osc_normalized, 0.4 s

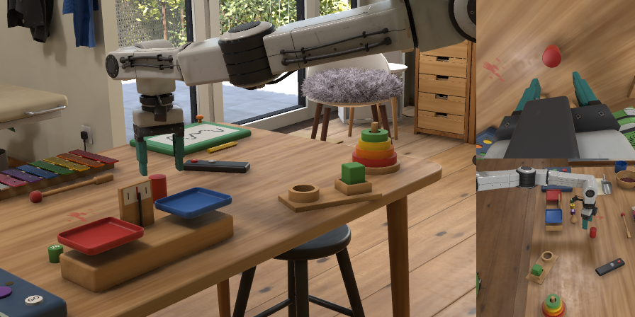R 970 123 88, 0 0 -100, -43 -90 0, 66. Camera -252 1137 549, 67 -69 -27, -72 -69 -4

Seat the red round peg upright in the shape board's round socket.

[0.193, -0.082, -0.153, 0.000, 0.000, 0.001, -0.40]
